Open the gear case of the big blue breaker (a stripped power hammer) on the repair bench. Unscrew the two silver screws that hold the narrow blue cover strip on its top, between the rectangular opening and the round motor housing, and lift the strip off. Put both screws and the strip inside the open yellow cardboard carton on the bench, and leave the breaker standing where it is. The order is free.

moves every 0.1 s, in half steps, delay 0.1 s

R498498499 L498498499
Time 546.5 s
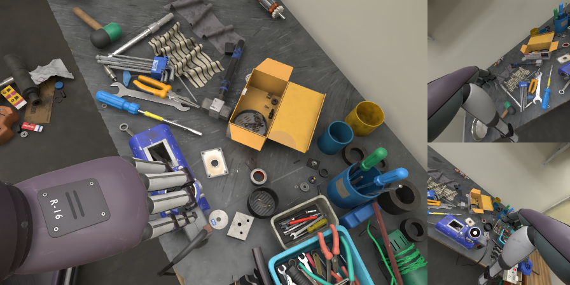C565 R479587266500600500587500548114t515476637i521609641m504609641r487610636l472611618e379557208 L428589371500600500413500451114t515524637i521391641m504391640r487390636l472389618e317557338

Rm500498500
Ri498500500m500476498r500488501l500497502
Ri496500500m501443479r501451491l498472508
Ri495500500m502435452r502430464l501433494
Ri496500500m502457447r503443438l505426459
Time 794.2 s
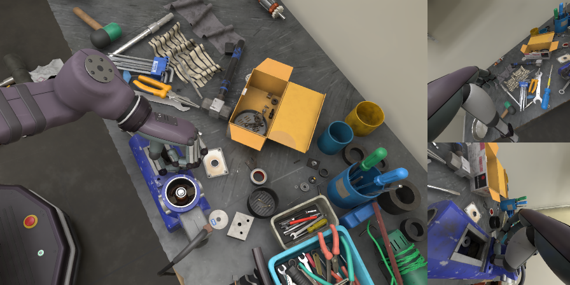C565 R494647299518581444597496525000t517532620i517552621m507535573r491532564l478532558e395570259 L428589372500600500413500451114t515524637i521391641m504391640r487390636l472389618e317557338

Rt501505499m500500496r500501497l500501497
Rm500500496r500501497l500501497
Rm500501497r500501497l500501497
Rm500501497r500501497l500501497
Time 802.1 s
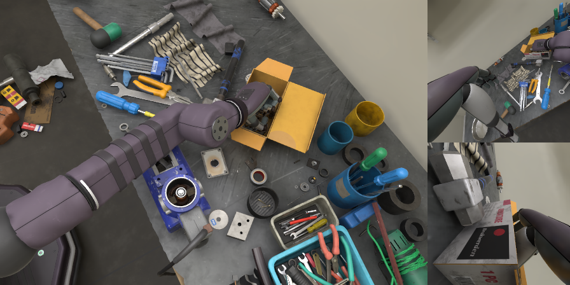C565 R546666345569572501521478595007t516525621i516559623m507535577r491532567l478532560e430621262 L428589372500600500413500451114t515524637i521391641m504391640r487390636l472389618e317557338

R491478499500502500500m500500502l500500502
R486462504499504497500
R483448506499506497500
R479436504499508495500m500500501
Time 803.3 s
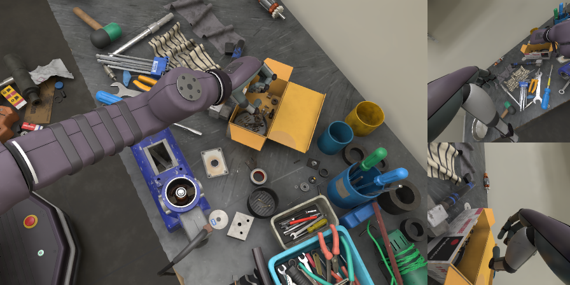C565 R537643342571570494529478593007t516525621i516560623m507535580r491533570l478532562e418596264 L428589372500600500413500451114t515524637i521391641m504391640r487390636l472389618e317557338

hold
hold
Rt500496505i499505505
Rt501483515i498520513
Rt500467518i497533515
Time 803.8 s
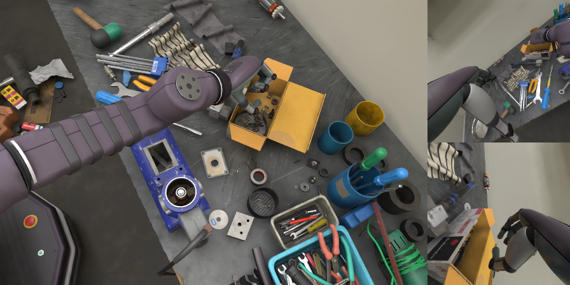C565 R537642342571570494529478593012t516522625i515563627m507535580r491533570l478532562e418595264 L428589372500600500413500451114t515524637i521391641m504391640r487390636l472389618e317557338

Rt502458509i500540510
Rt500470501i502527504
Rt499486498i502514500
Rt498495499
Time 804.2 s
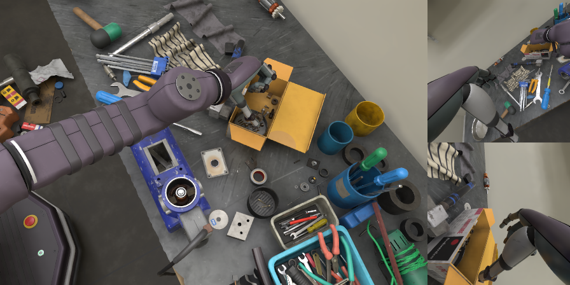C565 R537642342571570494529478593077t517478638i515607641m507535580r491533570l478532562e418595264 L428589372500600500413500451114t515524637i521391641m504391640r487390636l472389618e317557338

Ri500502500
hold
R486490489499506502500t500509502i500488500e490486497
R461472468499520506500t499515502i500488500e465450496
R437454449496534511500t500515502i500489500e444424488
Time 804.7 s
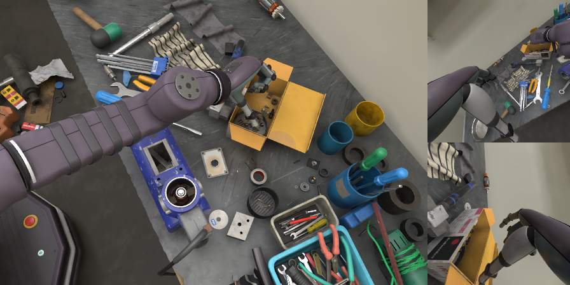C565 R536642342571570493530479593073t515480639i515602641m507535580r491533570l478532562e418595264 L428589372500600500413500451114t515524637i521391641m504391640r487390636l472389618e317557338

R420440434496542514500i500495500
R415440427495546516500t500504500i500495500
R412444425497546517500i500495500
R409450426496546519500t500496498i500499500
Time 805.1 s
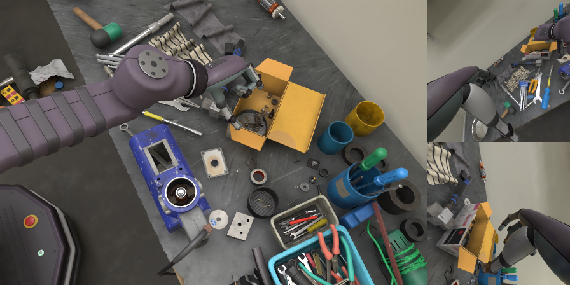C565 R525634331563575477551483584055t515494641i515593641m507535580r491533570l478532562e409582262 L428589372500600500413500451114t515524637i521391641m504391640r487390636l472389618e317557338

R406460426496546519500t500501500i500493500m500500499r500500499l500500499
R402474426494544518500t500502500i500498500m499500500r500499500l501500500
R397490427495542516500t500505500i500497500m500500499
R395502426495540516500t500501500i500502500m500500501r500500501l500500501
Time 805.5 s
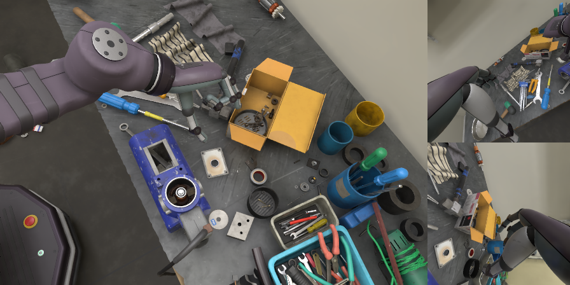C565 R509628319548579463571490569053t515494640i515588641m506535579r491532570l478532562e399572256 L428589372500600500413500451114t515524637i521391641m504391640r487390636l472389618e317557338

R397514427496538514500i500501500
R405524433495536513500
R418532438496530511500
R442540445497524510500
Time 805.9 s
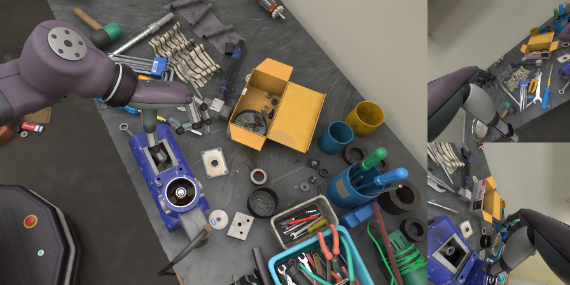C565 R493630307534582453584496554053t515494640i515589641m507535580r491532570l478532563e391565251 L428589372500600500413500451114t515524637i521391641m504391640r487390636l472389618e317557338

R465550454
R484548465498508503500
R494534478
R497516489499502502500
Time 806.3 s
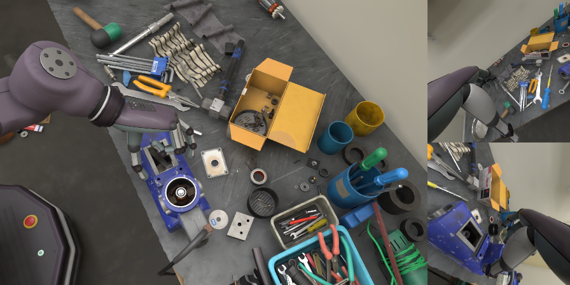C565 R487638300527582449589499546053t515494640i515589641m507535580r491532570l478532563e389563248 L428589372500600500413500451114t515524637i521391641m504391640r487390636l472389618e317557338

hold
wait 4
R500498500
R503498499
hold
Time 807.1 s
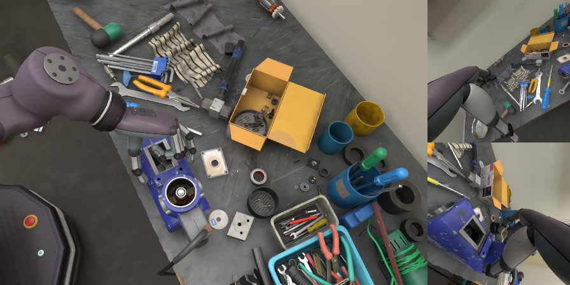C565 R487639299526582449589500546053t515494640i515589641m507535580r491532570l478532563e389563249 L428589372500600500413500451114t515524637i521391641m504391640r487390636l472389618e317557338

hold
hold
R500514496
R502528492
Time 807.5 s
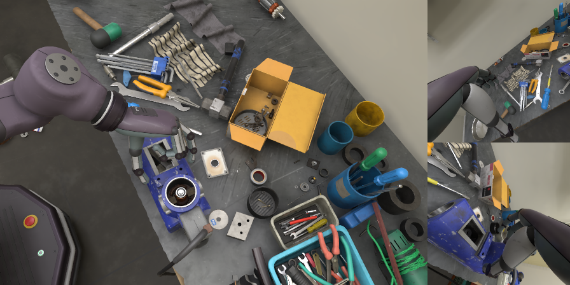C565 R487639299526582449589500546053t515494640i515589641m507535580r491532570l478532563e389563249 L428589372500600500413500451114t515524637i521391641m504391640r487390636l472389618e317557338

R501536491
R500534493
R499524497
R499516497
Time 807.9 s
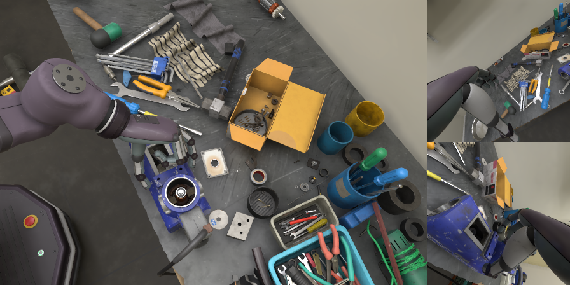C565 R488645298526582449589500546053t515494640i515589641m507535580r491532570l478532563e390564250 L428589372500600500413500451114t515524637i521391641m504391640r487390636l472389618e317557338

hold
hold
hold
Rt500505500i500494500
Rt500511500i500488500
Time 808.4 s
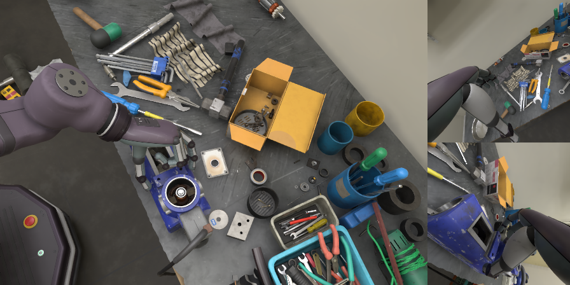C565 R488646298526582449589500546053t515494640i515589641m507535580r491532570l478532563e390564250 L428589372500600500413500451114t515524637i521391641m504391640r487390636l472389618e317557338

Rt500511500i500488500
Rt500509500i500495500
Rt500503500i500493499m500500499r500500499l500500499
R498498499t501518499i502477495m500500496r500500497l500500497
Rt502533496i503463489r500500496
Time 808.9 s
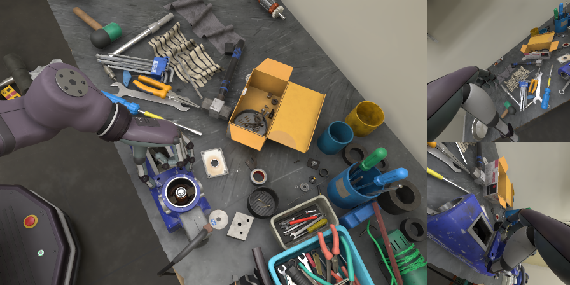C565 R488646298526582449589500546039t515504640i515581641m507535580r491532570l478532562e390564250 L428589372500600500413500451114t515524637i521391641m504391640r487390636l472389618e317557338

Rt502536494i503461487m500500496r500500496l500500497
Rt502539493i503459486m500500496r500501496l500501497
Rm500500496r500501496l500501497
Rm500500496r500501497l500501497
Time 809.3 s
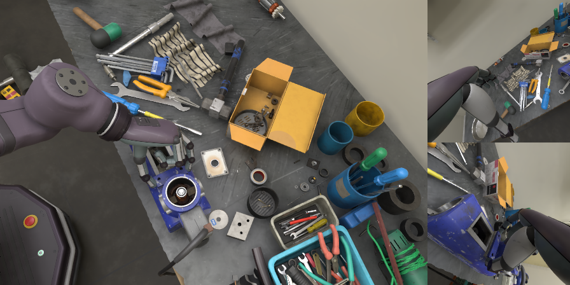C565 R488646298526582449589500546037t515506640i514580640m507535574r491533564l478533558e390564250 L428589372500600500413500451114t515524637i521391641m504391640r487390636l472389618e317557338

R499496497m500500496r500501497l500501497
R499492497
R498490496t502536493i504460487m500501496r500501497l500501497
R498488496
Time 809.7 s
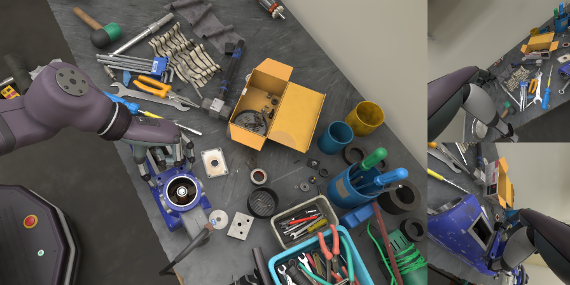C565 R488646298526582449589500546036t515506640i514580641m507535569r491534561l478534555e390564250 L428589372500600500413500451114t515524637i521391641m504391640r487390636l472389618e317557338

R498486496t502534494i504461488r500501498l499501498
R497482498t502533494m500502498r500502498l499501499
R497478498
R496476500
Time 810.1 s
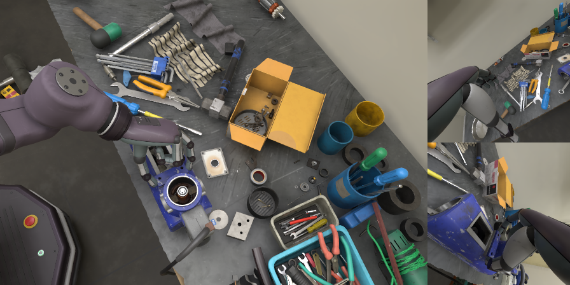C565 R488645298526582449589500546038t516506640i516580641m507537566r491536558l477535552e390563249 L428589372500600500413500451114t515524637i521391641m504391640r487390636l472389618e317557338

R498474503t501534494i502463488
R496464507t501532495i502465489
R492446514t501531495i501466489
R487434518t502530495i502467490
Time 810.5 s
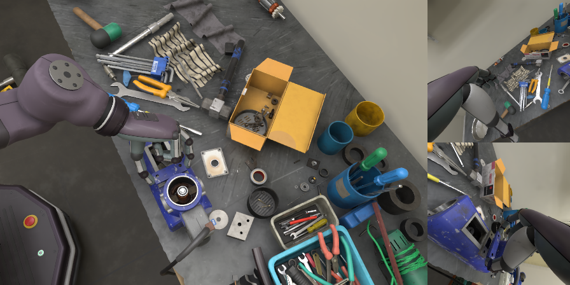C565 R487640299526582449589500546039t515505640i516579641m507538565r491537557l477535552e389563249 L428589372500600500413500451114t515524637i521391641m504391640r487390636l472389618e317557338

R490446517t501530496i502468491
Rt501529496i503470492
Rt501528497
R497496501i503471492
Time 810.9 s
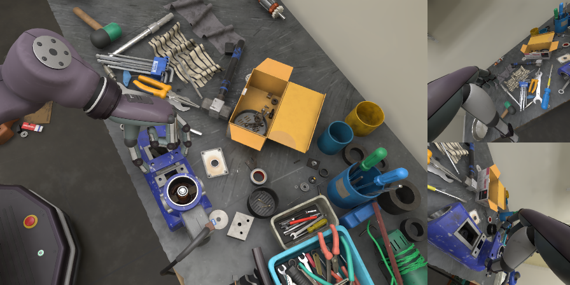C565 R486633301526582449589500546039t515504640i514579641m507538565r491537557l477535552e388562248 L428589372500600500413500451114t515524637i521391641m504391640r487390636l472389618e317557338

hold
hold
Rt501530496i502470492
R503498502501498498500t501531496i502469491
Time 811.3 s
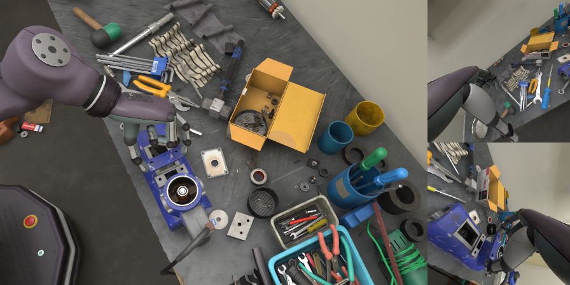C565 R486633302526582449589500546039t515504640i515578640m507538565r491537557l477535552e388562248 L428589372500600500413500451114t515524637i521391641m504391640r487390636l472389618e317557338

R529496517502490492500
R560496536503480483500
R584496550504472477500
R595498559505468475500i504469491
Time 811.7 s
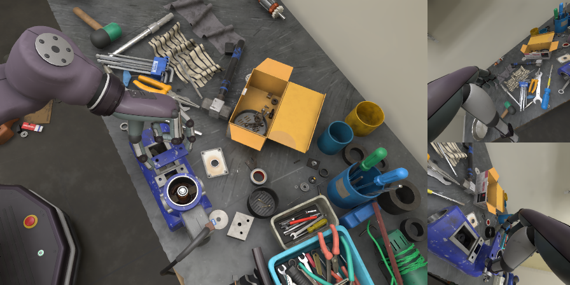C565 R490632304531581451587497550039t515504640i514578640m507538565r491537557l477535552e389563250 L428589372500600500413500451114t515524637i521391641m504391640r487390636l472389618e317557338

R594500565505468475500
R593504571506468478500
R590510576505470480500
R588516580505474480500t502533495i502467490
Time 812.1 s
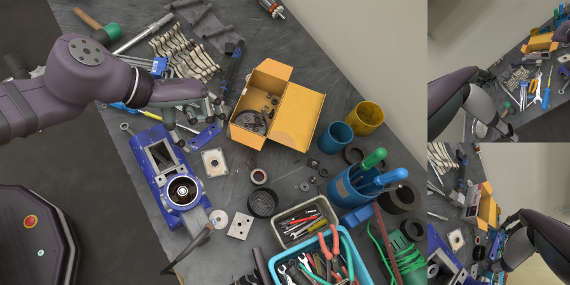C565 R506632315549577459576485563039t515504640i515578640m507538565r491537557l477535552e395568256 L428589372500600500413500451114t515524637i521391641m504391640r487390636l472389618e317557338

R584522586504476481500
R582528593504478481500
R581532594503478483500
R578534592505480484500
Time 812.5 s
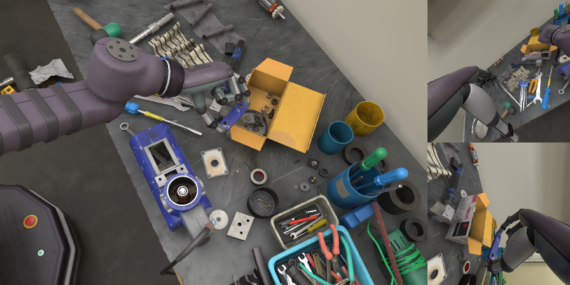C565 R522636330562572469564476573039t515504640i515578640m507538565r491537557l477535552e404582268 L428589372500600500413500451114t515524637i521391641m504391640r487390636l472389618e317557338

R573538585504480486500
R565540578502482489500t502531496i503468491
R556546563500482493500
R548548545497484498500
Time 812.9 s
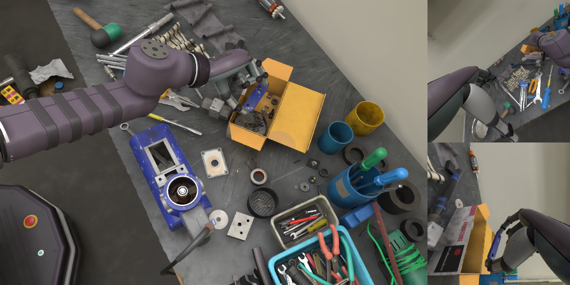C565 R534642345569568476554472579039t515504640i515578640m507538565r491537557l477535552e413600275 L428589372500600500413500451114t515524637i521391641m504391640r487390636l472389618e317557338

R535552519491482504500
R526552499485480510500
R517554482481478512500
R512552472478474513500
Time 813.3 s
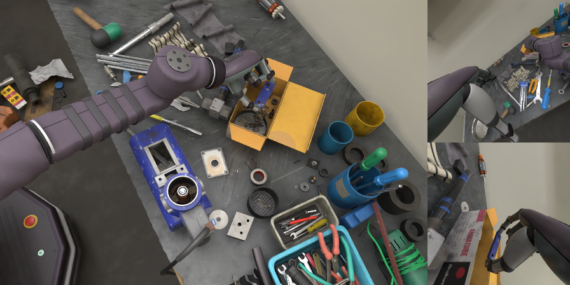C565 R539649349570568479548476584039t515504640i515578640m507538565r491537557l477535552e418611276 L428589372500600500413500451114t515524637i521391641m504391640r487390636l472389618e317557338

R507548469480474511500
R504542470481474509500
R501536475484478507500
R500530481487484506500
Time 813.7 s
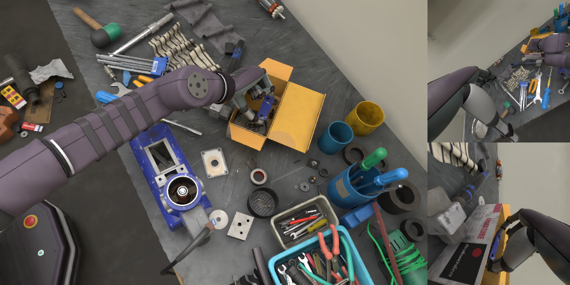C565 R541659344568571481535491593039t515504640i515578640m507538565r491537557l477535552e424615270 L428589372500600500413500451114t515524637i521391641m504391640r487390636l472389618e317557338

R499522486491488504500
R499516490494492503500
hold
hold
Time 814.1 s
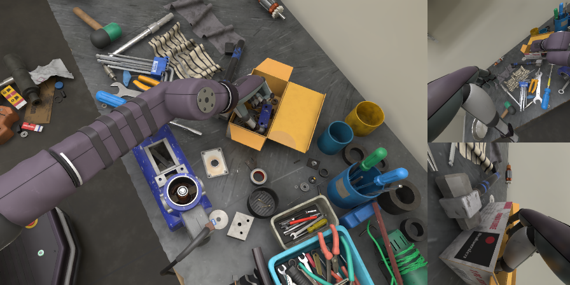C565 R542663342568571482529497596039t515504640i515578640m507538565r491537557l477535552e426617269 L428589372500600500413500451114t515524637i521391641m504391640r487390636l472389618e317557338

hold
R497500498
hold
hold
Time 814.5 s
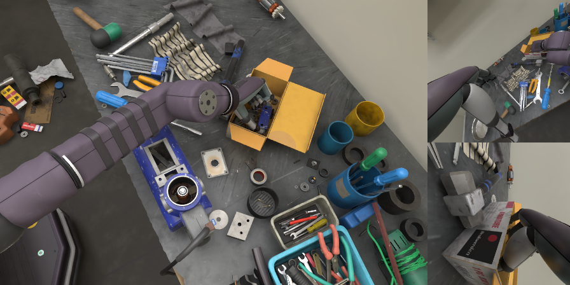C565 R542663342568571482529497596039t515504640i515578640m507538565r491537557l477535552e426617269 L428589372500600500413500451114t515524637i521391641m504391640r487390636l472389618e317557338

Rt501516499i501484497
Rt499500500i500500501
Rt500498500i500502500
Rt500496500i500504500
Rt500495500i500505499m500499504r500498503l500499502
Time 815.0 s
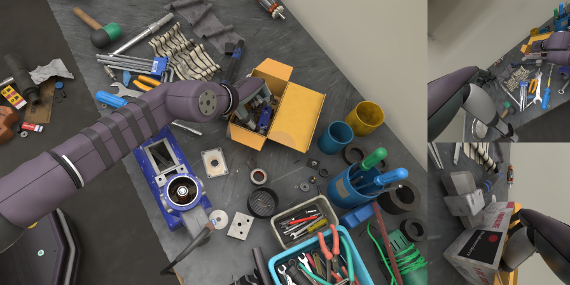C565 R542663342568571482529497596042t514502640i515581641m507538565r491537557l477535552e426617269 L428589372500600500413500451114t515524637i521391641m504391640r487390636l472389618e317557338

Rm500499507r500498506l501498505
Rt500499500i500502500m500499507r500498506l501498505
Rm500500507r500499507l500499506
Rm500499506r500498506l500499505
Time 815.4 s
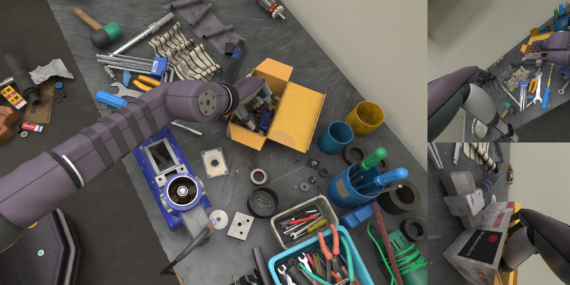C565 R542663342568571482529497596048t515498640i515585641m507537573r491534563l478533557e426617269 L428589372500600500413500451114t515524637i521391641m504391640r487390636l472389618e317557338

R497496498t500501500m500499506r500498505l500499504
R496488502503504499500m500499504r500499503
R495474509509510496500
R494460518514518492500l500500501
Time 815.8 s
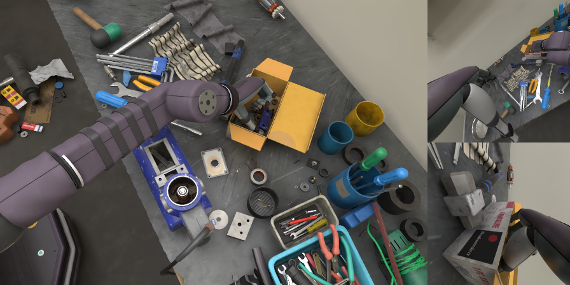C565 R542662342568571482530496595047t515499640i515585641m507535580r491532570l478532562e425616269 L428589372500600500413500451114t515524637i521391641m504391640r487390636l472389618e317557338

R492450525519524491500
R490442529523528488500
R485436529525530485500
R478428522524528484500
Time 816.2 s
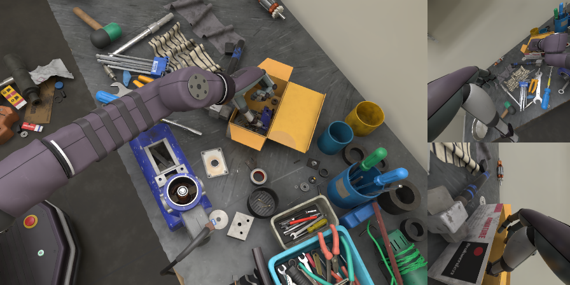C565 R541656346568570480540487591047t515499640i515585641m507535580r491532570l478532563e422614273 L428589372500600500413500451114t515524637i521391641m504391640r487390636l472389618e317557338

R468420511521524484500e452432518
R455414497519518488500e447408504
R440412483514512492500
R427410473
